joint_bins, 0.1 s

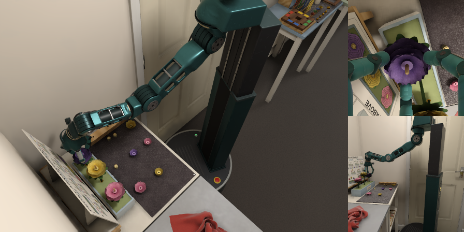R joints -16 52 52 -26 -74 -139, 677 122 181, 0 0 -100, -91 42 1, 55, tips 0 -36 152, 31 18 152, -31 18 152. Torso joints 732. Base. Camera 535 765 1249, -23 -53 -81, -94 34 5

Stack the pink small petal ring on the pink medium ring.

128 126 136 129 122 125 97 128 127 128 128 128 128 127 128 128 128 128 128 128
